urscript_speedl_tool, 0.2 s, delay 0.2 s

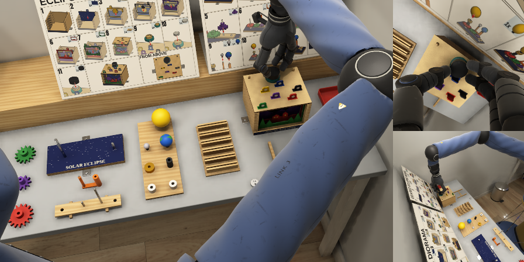R 164 942 899, -1 100 0, 75 1 66, 29, tips 0 -26 176, 15 25 178, -15 25 178. Base. Camera 1096, -5 81 58, 100 6 0

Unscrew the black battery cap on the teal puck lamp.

speedl(in_tool([0.000, 0.002, 0.002, -0.02, -0.04, -0.13]), a=5)
rq_move(215)
set_thumb([0.000, 0.012, -0.003])
set_index([0.000, -0.015, -0.002])
set_middle([0.000, -0.012, -0.002])
set_base([0.000, 0.000, 0.00])
